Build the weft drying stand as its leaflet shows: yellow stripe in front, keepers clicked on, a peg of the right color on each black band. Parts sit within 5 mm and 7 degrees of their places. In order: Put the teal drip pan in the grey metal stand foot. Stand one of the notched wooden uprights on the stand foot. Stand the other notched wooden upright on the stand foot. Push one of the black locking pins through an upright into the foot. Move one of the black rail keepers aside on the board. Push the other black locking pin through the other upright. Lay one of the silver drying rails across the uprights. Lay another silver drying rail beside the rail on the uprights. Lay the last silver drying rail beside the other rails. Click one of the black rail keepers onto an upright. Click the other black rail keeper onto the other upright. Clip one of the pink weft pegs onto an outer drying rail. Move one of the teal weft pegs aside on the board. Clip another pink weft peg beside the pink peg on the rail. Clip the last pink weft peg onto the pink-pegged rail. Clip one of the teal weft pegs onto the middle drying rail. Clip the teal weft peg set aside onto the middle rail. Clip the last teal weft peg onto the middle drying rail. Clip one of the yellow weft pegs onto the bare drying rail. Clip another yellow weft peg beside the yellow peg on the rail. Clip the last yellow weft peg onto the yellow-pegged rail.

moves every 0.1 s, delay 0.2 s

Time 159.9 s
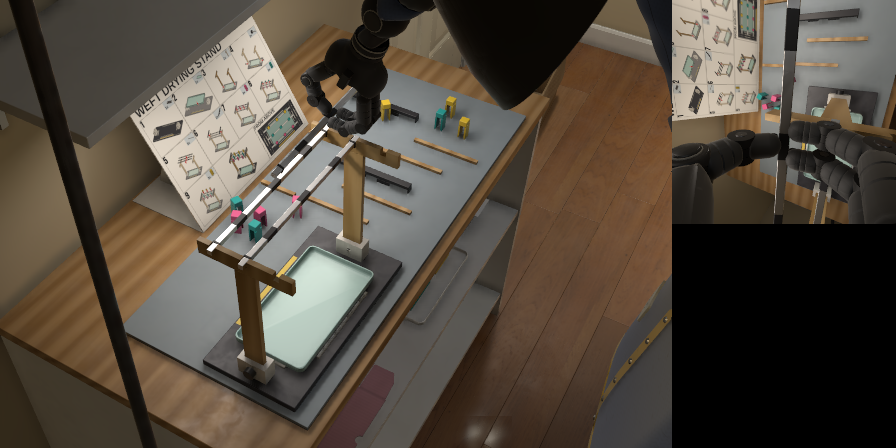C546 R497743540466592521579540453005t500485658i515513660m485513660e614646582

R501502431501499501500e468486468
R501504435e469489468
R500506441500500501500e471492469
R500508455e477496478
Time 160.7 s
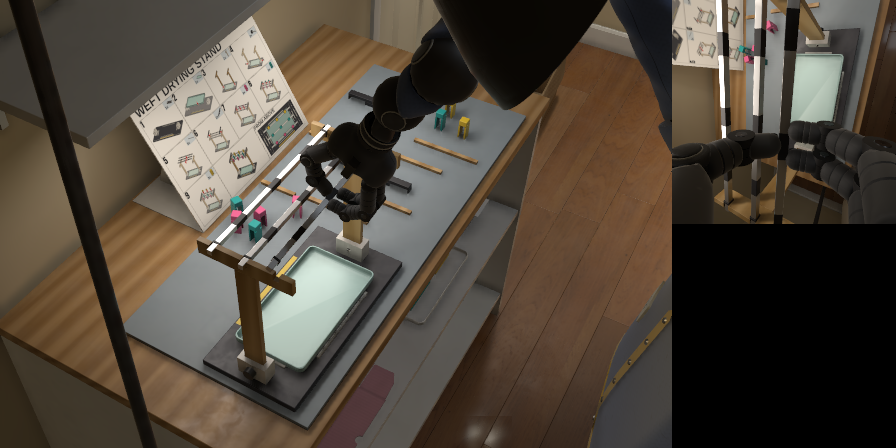C546 R497748499462590522577544455005t500485658i515513660m485513660e594637559

hold
hold
hold
hold
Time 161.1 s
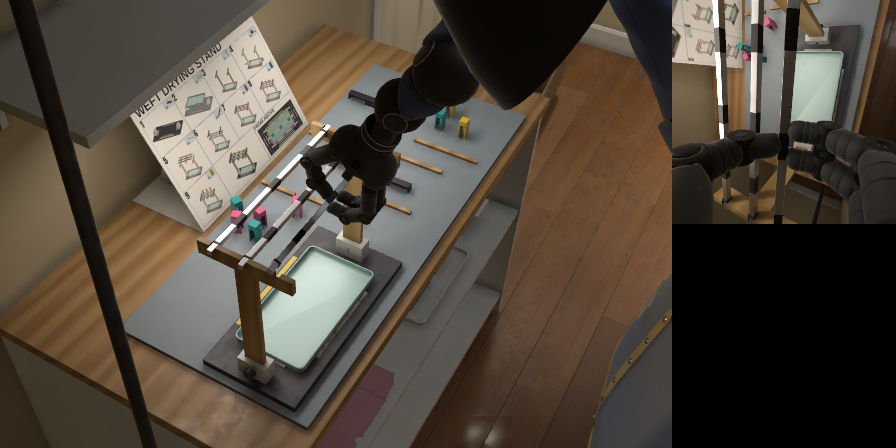C546 R497748498462590522578544455005t500485658i515513660m485513660e593637559

R501500498
R502502498500501501500
R502503498500501502500
R502503498499501502500
R501503498
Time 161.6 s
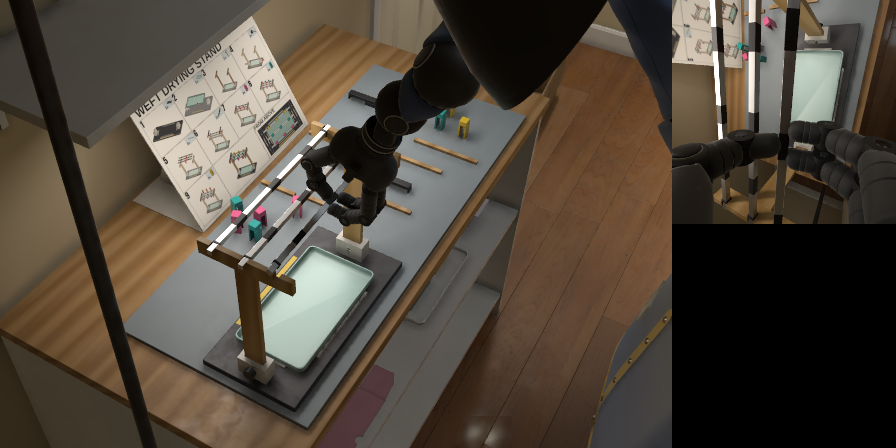C546 R497749498461590522577544454005t500485658i515513660m485513660e593637559

R501504498499500501500
R502503499499500501500
R503502501
R504501502501500500500
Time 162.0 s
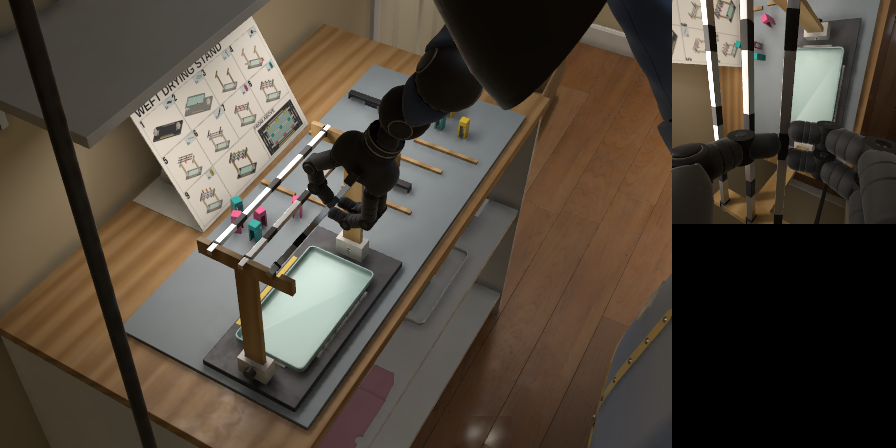C546 R497751498459589520575545452005t500485658i515513660m485513660e593639561

R503501500502500499500
R502501498502501498500
R502501497499500496500
R503501497497500493500
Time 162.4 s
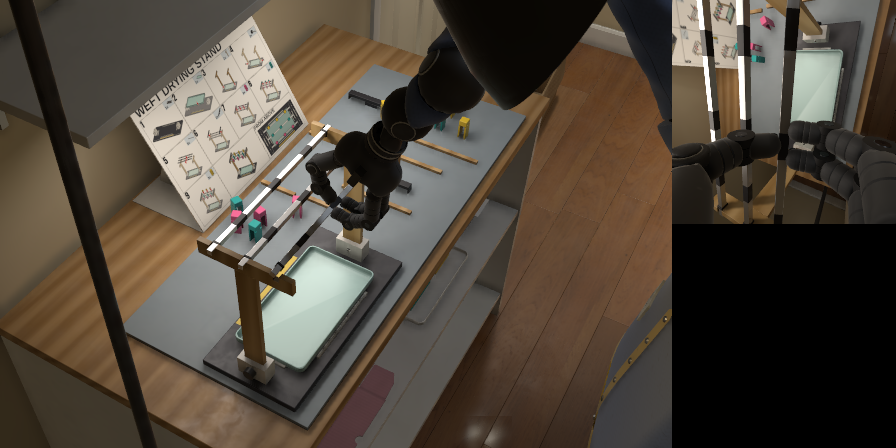C546 R498752499461589522576545453005t500485658i515513660m485513660e592638561

R502500499494500489500
R501500498492500485500
R500500498491499486500e494512509
R499500498492500488500
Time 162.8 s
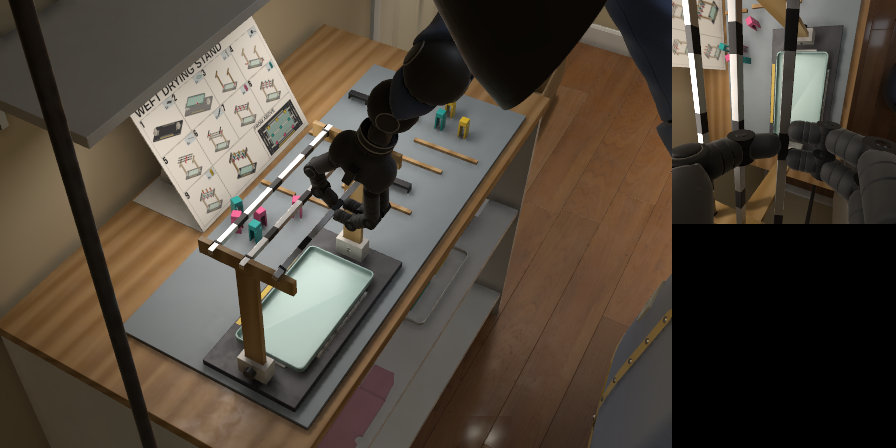C546 R499753498472595516581533451005t500485658i515513660m485513660e592640562

R499499498493500489500
R499500498494500489500
R499501499
R499502499500500500500
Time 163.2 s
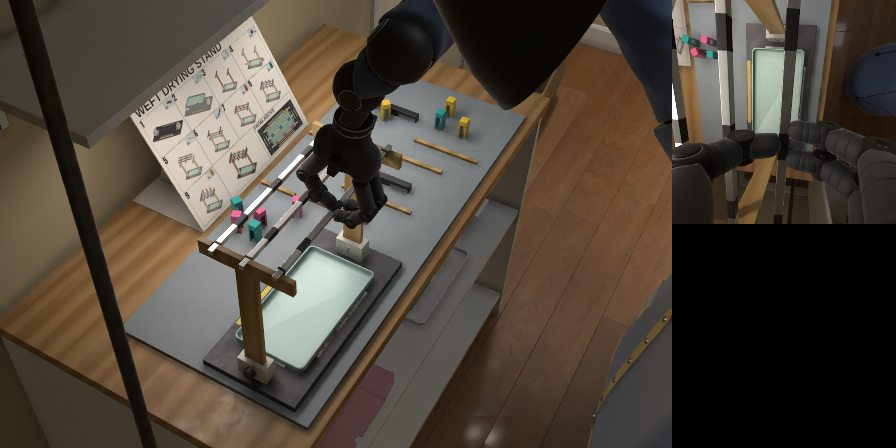C546 R499753498491600504585510448005t500485658i515513660m485513660e588645565

R499502498502500503500
R499501498502500503500
R499501498501500502500
R500500499
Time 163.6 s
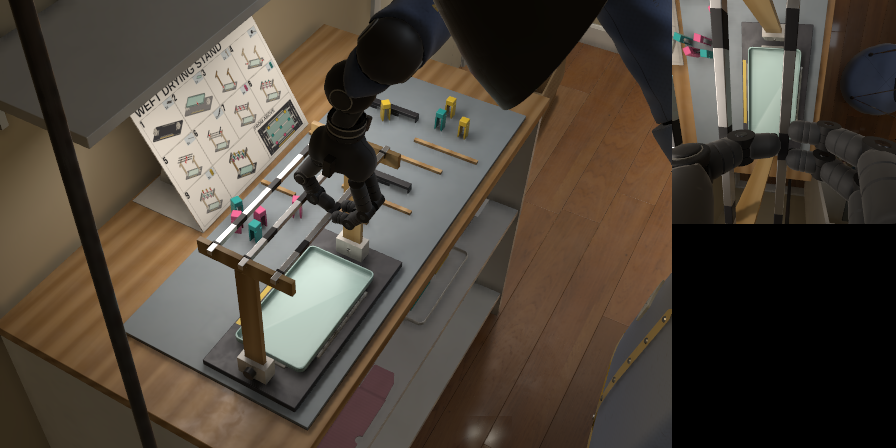C546 R498754498490599505585511449005t500485658i515513660m485513660e587646565

hold
hold
hold
hold
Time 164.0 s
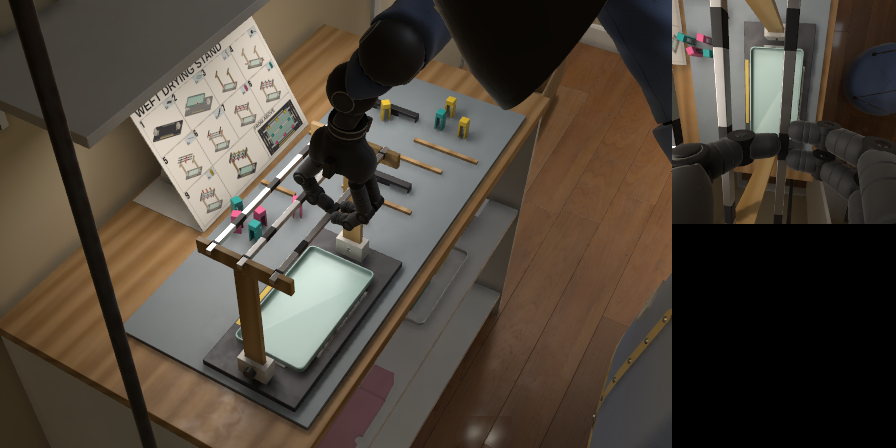C546 R498755498489599505585512449005t500485658i515513660m485513660e587646565

Rt500503499i500496498m500496498
Rt500500499i500499500m500499500
Rt500498500i500501500m500501500
Rt500498500i500503500m500503500
Rt500497500i500504500m500504500
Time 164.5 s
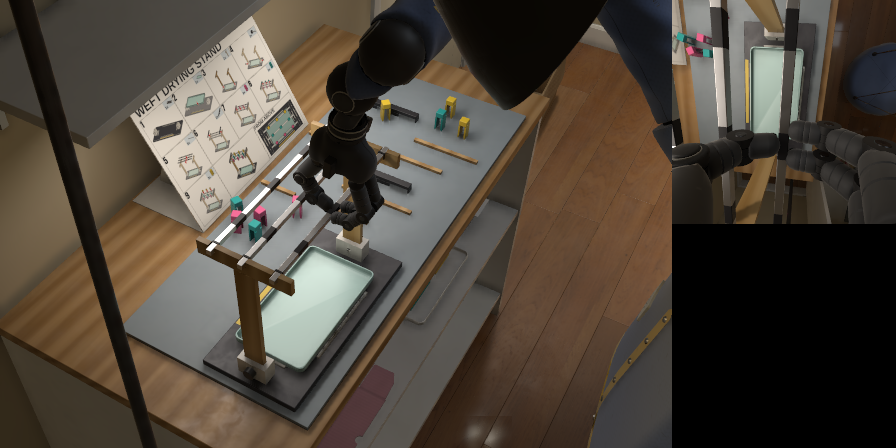C546 R498755498489599505585512449007t500484658i515513660m485513660e587646565

hold
Rt500499500
Ri500501500m500502500
Ri500501500
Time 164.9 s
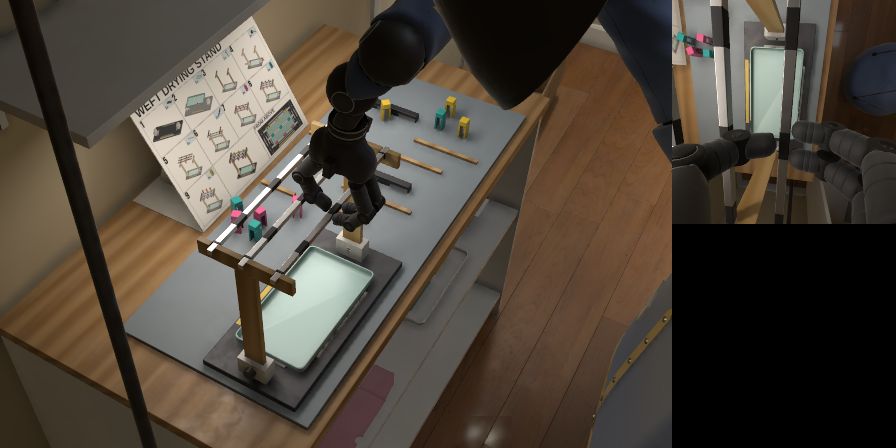C546 R498755498489599505585512449014t500481658i515517660m485517660e587646565

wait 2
R500489498t500499501
R501478500e510492498
R506471508e519489502
R512471517e529483503
